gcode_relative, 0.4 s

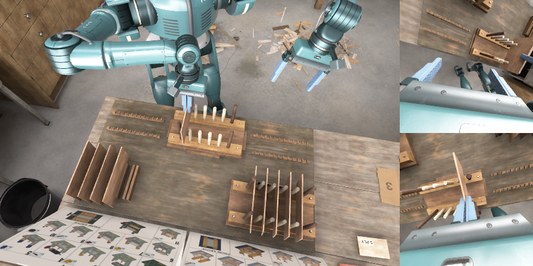R 422 -100 188, 21 -11 -97, -50 -87 0, 2. L 489 211 275, 9 -33 -94, -39 -88 27, 110. Base. Camera 841 -198 874, -42 14 -90, 32 95 0

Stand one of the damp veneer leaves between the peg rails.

T1 G91 G1 X-0.4 Y0.2 Z-20.3 A0.0 B0.0 C0.0 S0.3
